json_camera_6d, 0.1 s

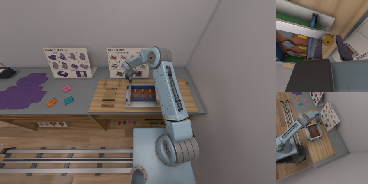R -70 -100 873, 0 59 81, -49 -70 51, 33. Base. Head 0 54. Camera 741, 0 -59 -81
{"arm": {"position": [-0.070, -0.100, 0.873], "rotation": [-0.871, 0.398, -0.287, -0.491, -0.703, 0.515], "gripper": 0.033}, "base": [0.000, 0.000, 0.000], "head": [-0.003, 0.942]}

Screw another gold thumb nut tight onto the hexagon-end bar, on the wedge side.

{"arm": {"position": [-0.069, -0.101, 0.874], "rotation": [-0.818, 0.464, -0.340, -0.575, -0.662, 0.481], "gripper": 0.033}, "base": [0.000, 0.000, 0.000], "head": [-0.003, 0.942]}
